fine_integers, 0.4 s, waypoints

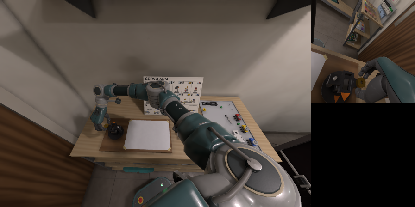R 541 78 123, 0 0 -100, -64 77 0, 29, tips 15 25 124, 24 69 125, 6 69 125, -10 41 66, -21 39 60. Base. Head -29 50. Camera 122 -40 703, 56 -31 -77, -49 -87 0
54063,7809,12327,10722,-29528,22,2947,1546,2477,12441,2412,6907,12539,610,6941,12516,-999,4073,6629,-2138,3887,5975,0,0,0,-5071,8714

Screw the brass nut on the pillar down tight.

54172,7909,12165,10708,-29530,78,2983,1571,2436,12439,2411,6908,12537,611,6924,12510,-1000,4071,6633,-2115,3891,5986,-10,2,2,-5058,8721
